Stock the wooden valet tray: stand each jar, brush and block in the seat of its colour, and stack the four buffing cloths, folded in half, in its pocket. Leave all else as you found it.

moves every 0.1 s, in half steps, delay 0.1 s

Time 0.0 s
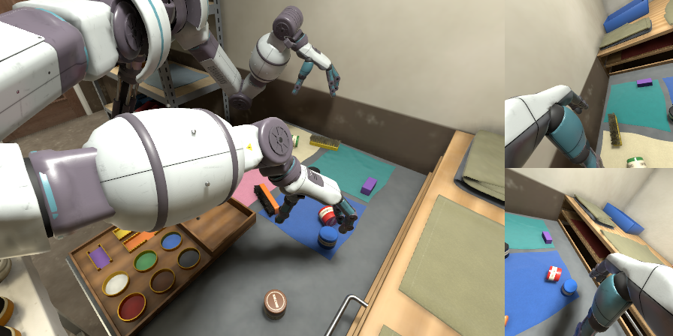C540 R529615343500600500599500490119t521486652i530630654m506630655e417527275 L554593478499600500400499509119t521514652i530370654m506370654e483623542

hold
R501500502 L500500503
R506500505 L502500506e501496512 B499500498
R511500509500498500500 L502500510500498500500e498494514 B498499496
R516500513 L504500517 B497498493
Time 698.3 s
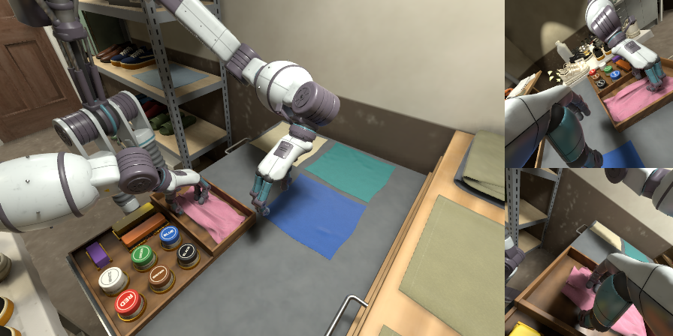C540 R445643384500600500567500574048t521524653i530593655m506593654e332567310 L507617365499600500567501574080t521492653i530392655m506392654e490570485

Rt500499500i500499500
Rt500501500
R496506498
hold
Ri501498500
R500500500500500500500
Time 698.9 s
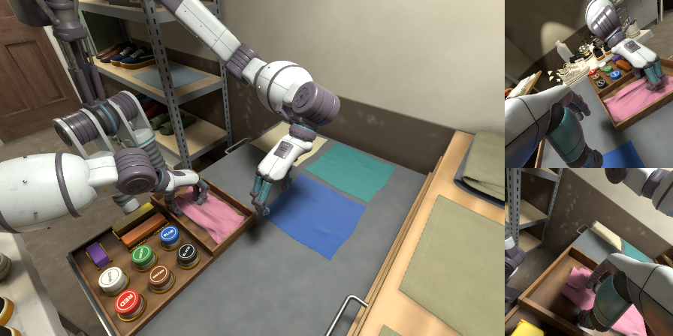C540 R444643383501600500567500574048t521524653i529593655m506592654e331567310 L507617365499600500567501574080t521492653i530392655m506392654e490570485

R499498498m500500501
R499494498498500501500
R500480500
R502466503i500501500m500500499
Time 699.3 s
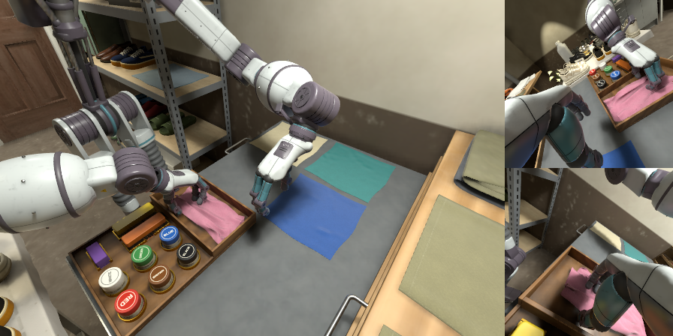C540 R444643383500600499567500574048t521524653i530591655m506592655e331566310 L507617365499600500567501574080t521492653i530392655m506392654e490570485

R512456506
R520454511
R529454517501500502500
R533458519
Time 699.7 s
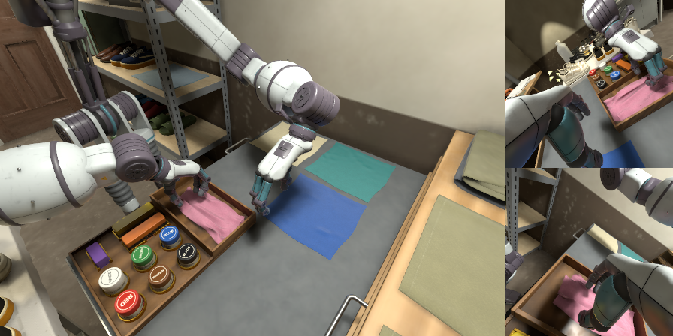C540 R447634385500600499567500574048t521524653i530592655m506592654e333566309 L507617365499600500567501574080t521492653i530392655m506392654e490570485

R537460521
R539464521
R542468525
R544472525
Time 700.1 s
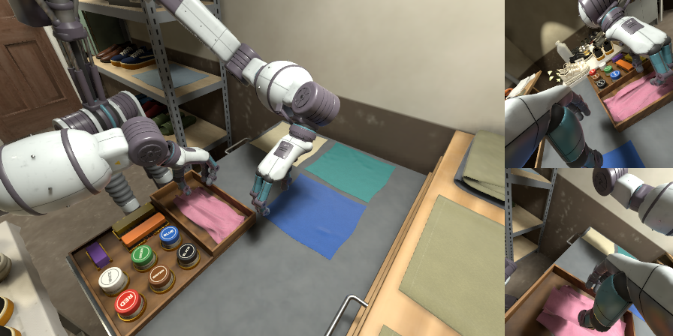C540 R454626389500600500567501574048t521524653i530592655m506592654e341568310 L507617365499600500567501574080t521492653i530392655m506392654e490570485

R547476526
R549480524500502500500
R549484524
R549484524
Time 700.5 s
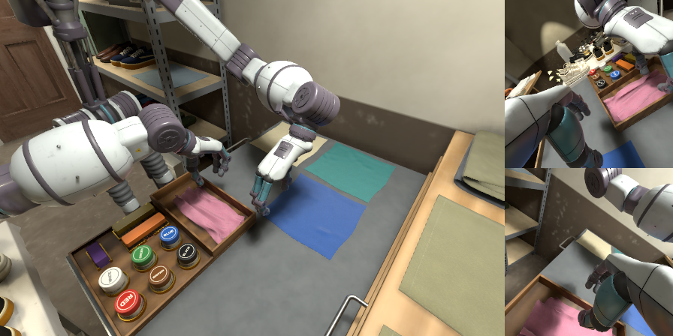C540 R464621394499600500568501574048t521524653i530592655m506592654e351572313 L508617365499600500567501574080t521492653i530392655m506392654e490570485

R543486523
R538488520
R528492515
R519494509500500500500
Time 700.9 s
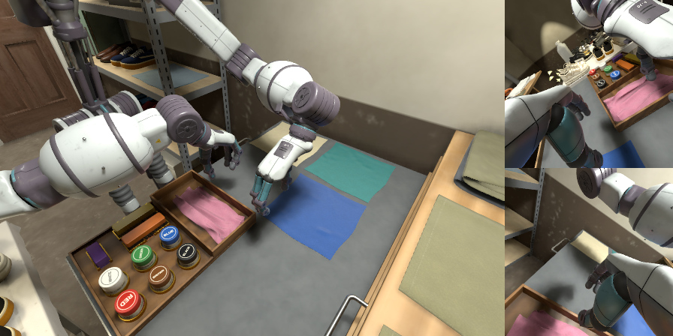C540 R472619398499600500568501574048t521524653i530592655m506592654e361575316 L508617365499600500567501574080t521492653i530392655m506392654e490570485

R510498503
hold
R500500500
hold
hold
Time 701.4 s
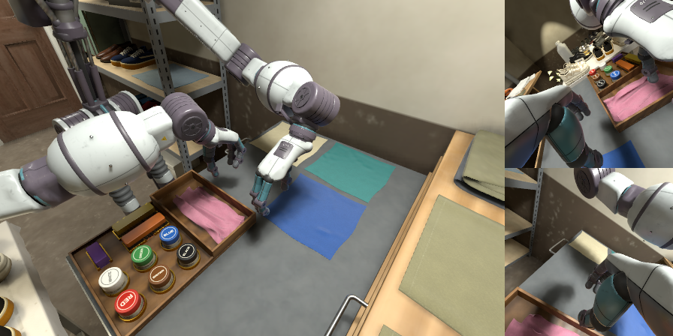C540 R474618399499600500568501574048t521524653i530592655m506592654e364575317 L507617365499600500567501574080t521492653i530392655m506392654e490570485

R496500501t500496500i499503500m500503500
R489502498497500500500t500493500i499507500m500507500
R481504497495500496500t500493500
R471506493492500496500
R461506493490500492500m500502500
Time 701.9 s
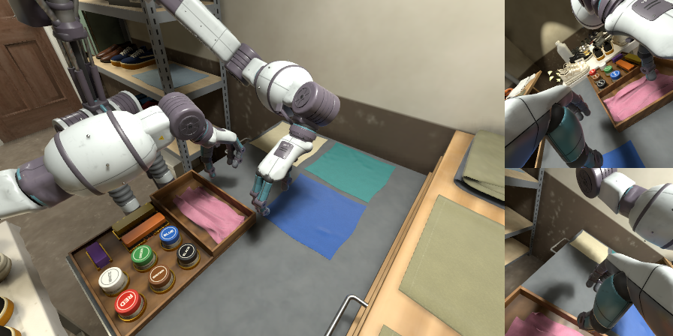C540 R472619399500600498568501574059t521518653i529598655m506598654e362575317 L508617365499600500567501574080t521492653i530392655m506392654e490570485

R455506492490500492500
R453508492490500492500
R454508490488500494500
R453510492487500492500
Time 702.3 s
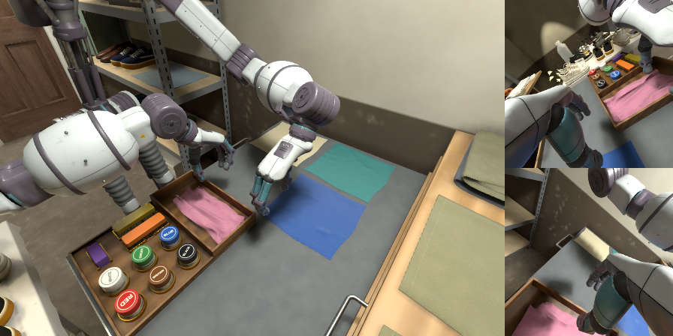C540 R464620397505599491568503573063t521517653i529599655m506600654e353574315 L507617365499600500567501574080t521492653i530392655m506392654e490570485

R453508492487500492500
R453510492490500492500
R453508492490500492500
R453510492488500494500
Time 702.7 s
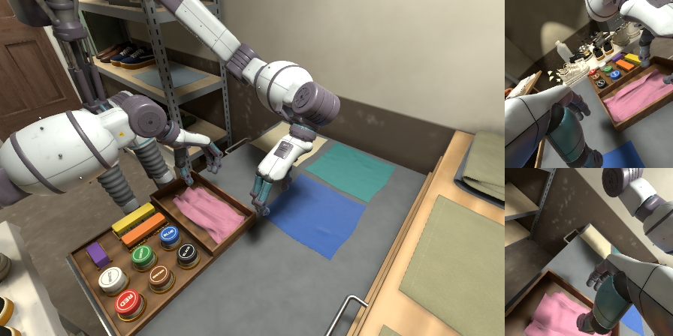C540 R455621395511598483568505573063t521517653i529599655m506600654e343573314 L508617365499600500567501574080t521492653i530392655m506392654e490570485

R454510493488500494500
R455514492490500492500
R455518495491500494500
R457524498492500496500
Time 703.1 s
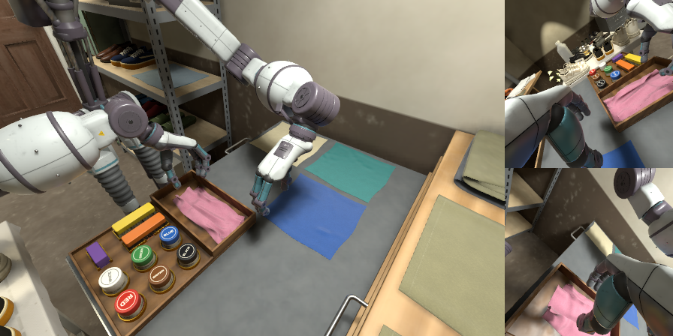C540 R446623393516596476569507572063t521517653i529599655m506600654e333571314 L508617365499600500567501574080t521492653i530392655m506392654e490570485

R460526501495500496500
R463532504496500498500
R469536505
R476538507
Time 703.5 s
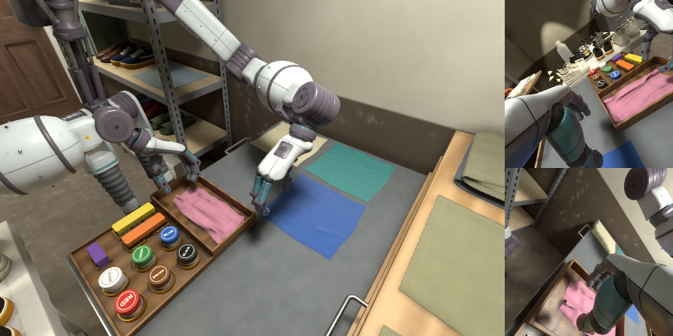C540 R438628392518594472569508572063t521517653i529599655m506600654e324570315 L507617365499600500567501574080t521492653i530392655m506392654e490570485

R480540507
R486538505
R494534502
R498524501
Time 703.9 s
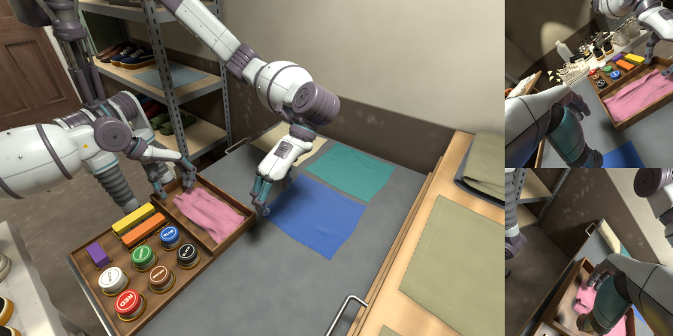C540 R433636393518594472569508572063t521517653i529599655m506600654e320570317 L507617365499600500567501574080t521492653i530392655m506392654e490570485

R500516500
R500508500
hold
hold
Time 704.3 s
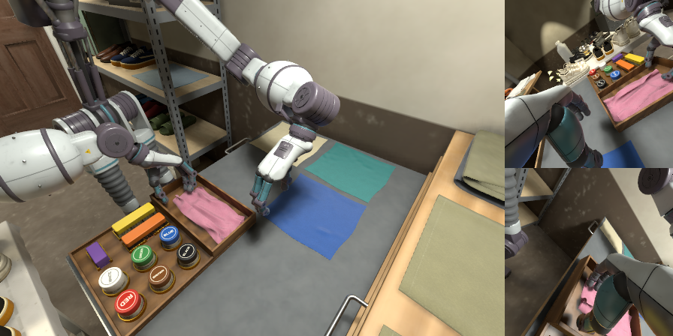C540 R433640393518594472569508572063t521517653i529599655m506600654e319571318 L508617365499600500567501574080t521492653i530392655m506392654e490570485

hold
R500504500
R500510497
R500514497
R500516497
